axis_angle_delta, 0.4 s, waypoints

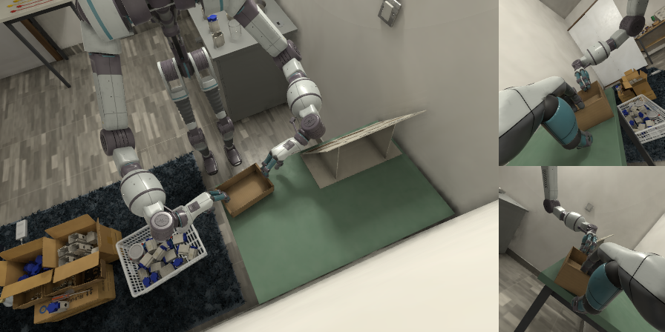R 679 -84 809, -8 47 -88, -16 86 48, 56, tips 21 21 153, 30 97 155, 6 97 155. L 627 189 822, 17 -48 -86, -26 82 -51, 60, tips 21 -19 153, 30 -97 155, 6 -101 155. Base. Camera 1081 0 1820, -45 9 -89, 36 93 -9

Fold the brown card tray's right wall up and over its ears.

right position: -0.5 1.6 4.5; rotation: -0.84 -0.06 -0.55 8.4; gripper: 4.0; thumb: 0.1 1.3 -0.2; index: 0.0 -1.0 -0.2; middle: 0.0 -0.6 -0.2
left position: -0.3 -0.4 1.6; rotation: 0.82 0.54 0.19 2.9; gripper: 8.2; thumb: 0.0 1.2 0.0; index: 0.0 -1.3 0.0; middle: 0.0 -0.6 0.2
base: 0.0 0.0 -0.1
